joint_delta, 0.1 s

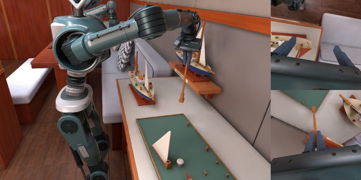R joints 117 30 -109 87 113 -72 -1, 535 -105 348, 16 20 -97, -79 61 -1, 7. L joints 88 123 -59 130 -69 111 -168, 174 458 360, 1 -1 -100, 0 100 -1, 110. Torso joints 484. Base. Camera 197 -957 629, 9 89 -44, 100 -9 2

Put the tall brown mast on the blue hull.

R485430531481521497451493 L500500501499501501499500 B500500500
